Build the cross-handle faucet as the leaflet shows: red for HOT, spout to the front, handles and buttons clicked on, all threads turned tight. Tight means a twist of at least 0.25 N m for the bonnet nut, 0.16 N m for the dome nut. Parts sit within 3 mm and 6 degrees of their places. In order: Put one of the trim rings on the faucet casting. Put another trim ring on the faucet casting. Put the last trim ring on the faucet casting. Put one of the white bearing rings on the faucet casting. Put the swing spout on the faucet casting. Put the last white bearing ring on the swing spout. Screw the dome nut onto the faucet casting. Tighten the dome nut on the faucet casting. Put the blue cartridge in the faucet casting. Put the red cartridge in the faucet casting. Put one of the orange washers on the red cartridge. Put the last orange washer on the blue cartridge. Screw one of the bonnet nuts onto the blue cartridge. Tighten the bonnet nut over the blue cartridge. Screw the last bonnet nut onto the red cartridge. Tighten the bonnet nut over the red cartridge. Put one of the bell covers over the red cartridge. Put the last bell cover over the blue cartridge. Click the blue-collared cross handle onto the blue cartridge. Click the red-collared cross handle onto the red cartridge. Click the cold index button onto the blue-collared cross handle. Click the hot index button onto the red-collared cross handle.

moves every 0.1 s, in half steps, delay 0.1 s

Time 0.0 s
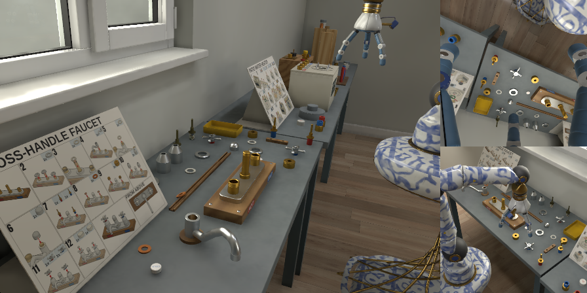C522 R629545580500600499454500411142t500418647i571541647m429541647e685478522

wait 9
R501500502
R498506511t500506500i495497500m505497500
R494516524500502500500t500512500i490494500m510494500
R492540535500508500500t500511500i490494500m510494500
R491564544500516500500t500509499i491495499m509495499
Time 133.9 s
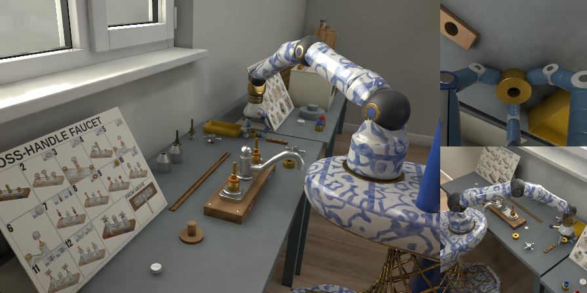C522 R544637617500600500402500522036t500474634i523514634m478513634e576537551

Rt500507495i488493493m510494493
hold
R499496498i490494494
R499482492
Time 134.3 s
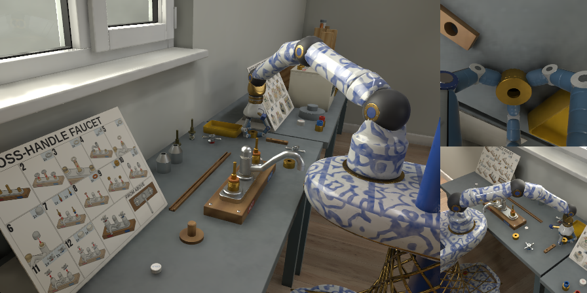C522 R544638617500600500402500522035t500474632i522513633m479512632e576538551

R498466479500498500500
R496452456500492500500
R493444436500484500500i489494494
R493442419500470500500t500508496i488493493m511494493
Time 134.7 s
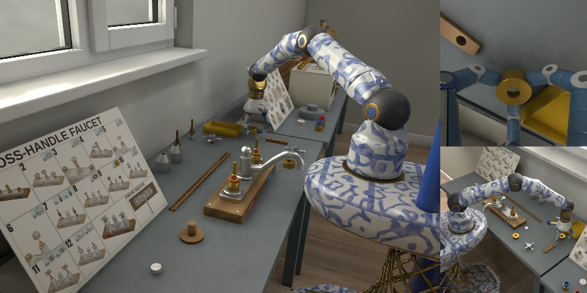C522 R543630610500600500402500518034t500475632i522513632m479512632e576529548

R494446410499456498500t500509495i487492492m513493492
R492452407499442498500i486492491
R490456405497432499500i486492492e529434457
R489460410497426499500
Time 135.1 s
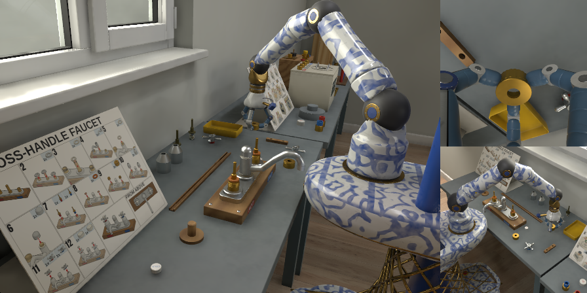C522 R541619592500600501401500483034t500475632i522513632m479512632e579511537

R491464416497426499500
R493468419497426499500
R494468421499426498500
R492470422499428498500
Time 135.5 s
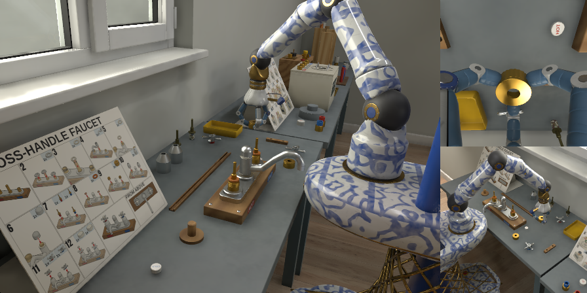C522 R540613576499600501420500440034t500475632i522513632m479512632e585500529

R491470420499426498500
R492472417497426499500
R491470414497428499500
R490470407499430498500
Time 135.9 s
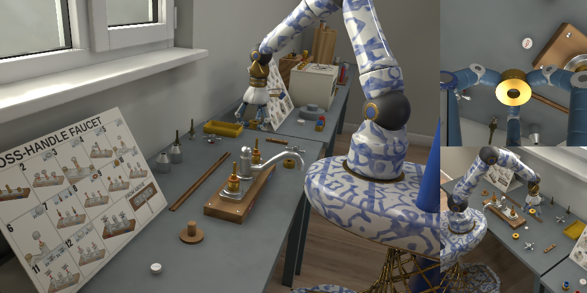C522 R538606556499600501469501405034t500475632i522513632m479512632e589492520

R490470401499434498500
R490472401497446499500
R489474404497460499500
R490478416497476499500
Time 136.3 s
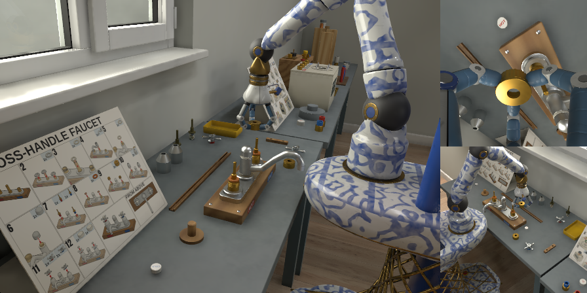C522 R535600536500600501513501401034t500475632i522513632m479512632e593486510

R492484428498488501500
R493494447
R497500463
R497502480497500499500
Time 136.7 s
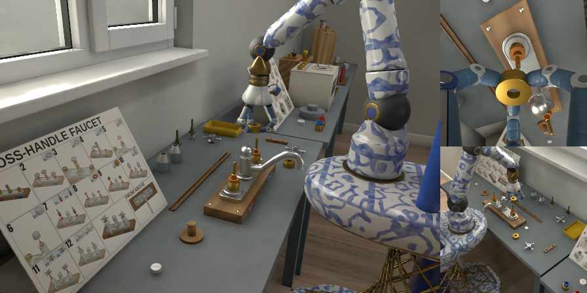C522 R534597522500600501521501402034t500475632i522513632m479512632e594483502

hold
hold
R501498502
R501500504
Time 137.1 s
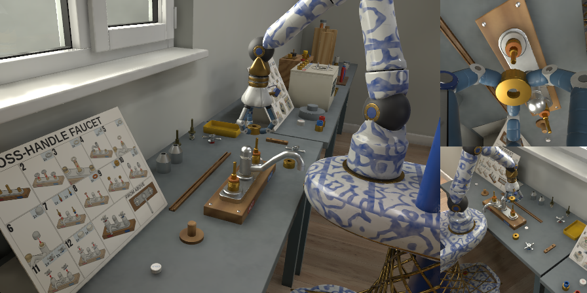C522 R534597521500600500521500402034t500475632i522513632m479512632e594483501

R508508510
R516516515
R516520515
R512520510
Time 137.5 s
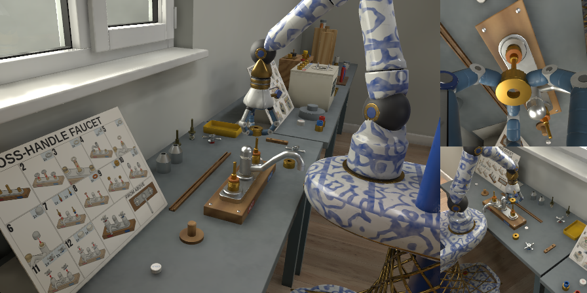C522 R536600523500600500521500402034t500475632i522513632m479512632e594483502

R507518506
R503514503
R501516502
R500522500
